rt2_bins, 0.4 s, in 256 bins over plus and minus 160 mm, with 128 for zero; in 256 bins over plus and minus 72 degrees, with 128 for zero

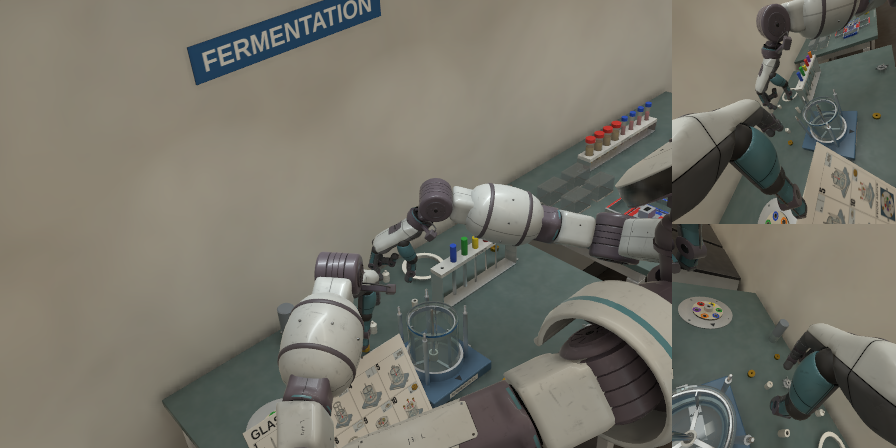R 777 -4 236, -1 1 -100, 78 63 0, 34, tips 21 20 153, 21 96 154, 9 54 93. L 609 211 327, 0 1 -100, -67 74 0, 119, tips 22 14 152, 30 -130 154, 6 -130 154. Base. Camera -360 892 1378, 70 -46 -55, -61 -79 -12

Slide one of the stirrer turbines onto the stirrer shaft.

0 186 127 83 128 128 115 181 128 128 128 128 128 128 128 128 128 128 128 128 128 128 128 0 128 128 128 128 128 128 128 128 128 128 128 128
